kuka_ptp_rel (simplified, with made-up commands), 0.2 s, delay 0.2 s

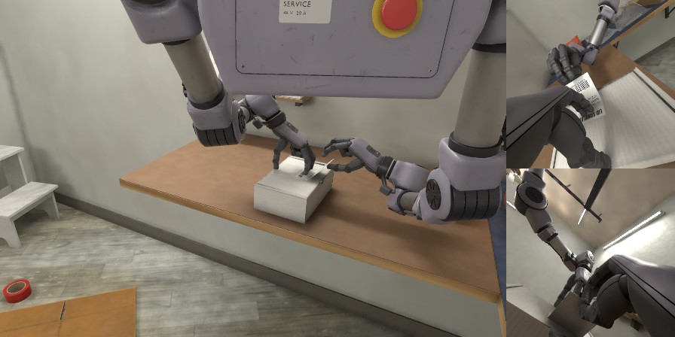R joints 1 7 62 -60 74 57, 453 -113 962, 43 79 -44, 21 38 90, 22, tips 15 27 124, 22 64 126, 5 63 125, -11 40 66, -27 38 59. L joints 30 -10 55 -152 91 79, 497 -15 912, 1 1 -100, 25 97 1, 76, tips 17 0 124, 24 -90 126, 5 -91 125, -11 -40 66, -27 -38 60. Torso joints 587. Base. Camera -459 72 1350, 91 3 -42, 4 -100 2

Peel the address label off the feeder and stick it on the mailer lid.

R: PTP_REL {A1 -0.19, A2 0.21, A3 0.56, A4 0.09, A5 -0.12, A6 0.36}
R: GRIP(19.7)
R: SET_thumb({thumb_x -0.2, thumb_y -2.0, thumb_z 0.4})
R: SET_index({index_x -0.2, index_y 2.1, index_z 0.0})
R: SET_middle({middle_x 0.0, middle_y 3.3, middle_z -0.1})
L: PTP_REL {A1 0.32, A2 0.12, A3 -0.02, A4 0.50, A5 0.60, A6 0.13}
L: GRIP(60.7)
L: SET_thumb({thumb_x -0.5, thumb_y 1.8, thumb_z 0.2})
L: SET_index({index_x 0.0, index_y -2.8, index_z -0.4})
L: SET_middle({middle_x 0.0, middle_y -2.3, middle_z 0.3})
